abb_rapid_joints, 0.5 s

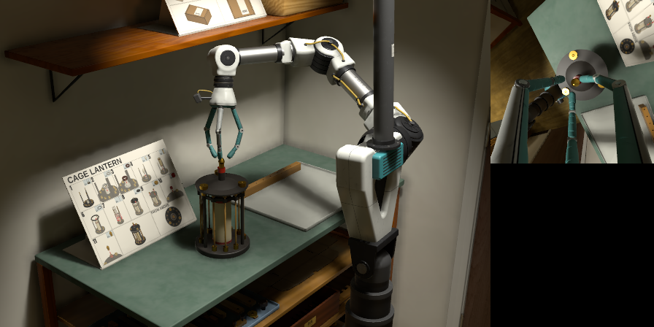R joints 125 20 -106 82 -47 83 -63, 491 84 317, -14 24 -96, 47 -84 -28, 36, tips 0 -24 200, 21 13 200, -21 12 200. Torso joints 299. Base. Camera -777 1592 1108, 57 -73 -38, -79 -61 0
MoveAbsJ [124.9,19.6,-106.1,81.5,-46.8,82.6,-62.5], vmax, fine, tool0;
g_MoveTo 36.0;
Set_thumb [0.0,-24.2,199.6];
Set_index [21.2,12.5,199.8];
Set_middle [-20.9,12.4,199.9];
Set_torso [298.7];
Set_base [0.0,0.0,0.0];

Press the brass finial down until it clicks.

MoveAbsJ [131.7,11.3,-109.0,80.0,-52.6,87.7,-57.6], vmax, fine, tool0;
Set_index [21.3,12.5,199.8];
Set_middle [-21.0,12.4,199.8];
Set_base [-0.1,0.0,0.0];
